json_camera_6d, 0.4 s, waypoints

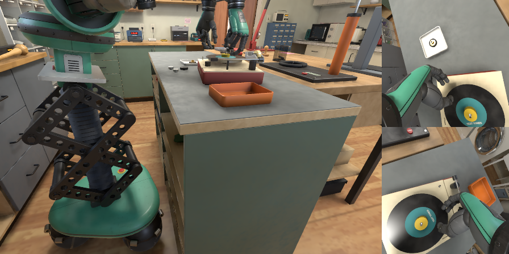R 160 -319 769, -33 56 76, 52 78 -35, 35, tips 15 22 124, 23 72 125, 7 71 125, -10 40 66, -22 39 59. L 100 -395 901, 25 97 -3, 42 -13 -90, 35, tips 15 -22 124, 24 -72 125, 6 -72 125, -10 -40 66, -22 -39 59. Base. Camera 1057, 1 -88 -47
{"right": {"position": [0.160, -0.319, 0.769], "rotation": [0.787, -0.278, 0.550, 0.521, 0.777, -0.353], "gripper": 0.035, "thumb": [0.015, 0.022, 0.124], "index": [0.023, 0.072, 0.125], "middle": [0.007, 0.071, 0.125], "ring": [-0.010, 0.040, 0.066], "little": [-0.022, 0.039, 0.059]}, "left": {"position": [0.100, -0.395, 0.901], "rotation": [0.875, -0.211, 0.437, 0.417, -0.133, -0.899], "gripper": 0.035, "thumb": [0.015, -0.022, 0.124], "index": [0.024, -0.072, 0.125], "middle": [0.006, -0.072, 0.125], "ring": [-0.010, -0.040, 0.066], "little": [-0.022, -0.039, 0.059]}, "base": [0.000, 0.000, 0.000]}

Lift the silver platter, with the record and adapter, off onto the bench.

{"right": {"position": [0.198, -0.318, 0.764], "rotation": [0.859, -0.226, 0.460, 0.410, 0.841, -0.352], "gripper": 0.035, "thumb": [0.015, 0.022, 0.124], "index": [0.023, 0.072, 0.125], "middle": [0.007, 0.071, 0.125], "ring": [-0.010, 0.040, 0.066], "little": [-0.021, 0.039, 0.059]}, "left": {"position": [0.113, -0.388, 0.885], "rotation": [0.847, -0.238, 0.476, 0.446, -0.170, -0.879], "gripper": 0.035, "thumb": [0.015, -0.022, 0.124], "index": [0.024, -0.071, 0.125], "middle": [0.006, -0.072, 0.125], "ring": [-0.010, -0.040, 0.065], "little": [-0.021, -0.039, 0.059]}, "base": [0.000, 0.000, 0.000]}
